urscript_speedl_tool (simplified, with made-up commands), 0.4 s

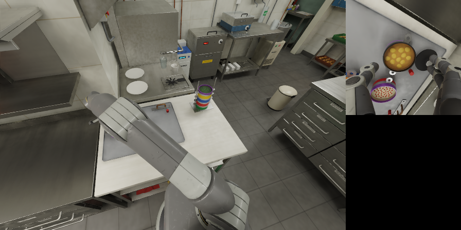R -403 733 528, -6 98 21, -58 -20 79, 129, tips 0 -78 176, 30 75 178, 0 75 178, -30 122 159. Base. Camera 1688, 0 77 64, 100 0 0

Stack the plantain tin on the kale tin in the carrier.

speedl(in_tool([0.002, -0.002, 0.013, 0.00, 0.00, 0.00]), a=5)
rq_move(38)
set_thumb([0.000, 0.000, 0.000])
set_index([0.000, 0.000, 0.000])
set_middle([0.000, 0.000, 0.000])
set_ring([0.000, 0.000, 0.000])
set_base([0.000, 0.000, 0.000])
